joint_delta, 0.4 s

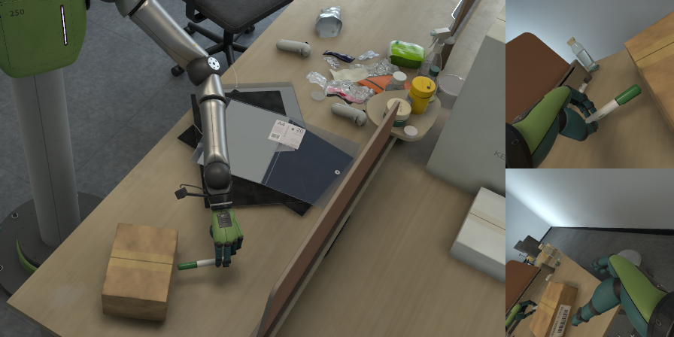R joints 10 15 20 101 59 -68 45, 575 -287 208, 32 89 -32, 87 -41 -27, 96, tips 15 -12 123, 21 106 124, 4 106 125, -13 107 122, -28 104 102. L joints 49 33 -59 61 44 -27 17, 733 239 63, 27 -7 -96, -93 25 -28, 12, tips 14 -32 124, 24 -59 125, 6 -58 125, -10 -43 56, -22 -42 51. Camera 1605 -349 1652, -53 39 -75, 48 87 11

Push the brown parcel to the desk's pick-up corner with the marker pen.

L470489529552407462572488t503482495i499507497m500510496r500501500l500500500
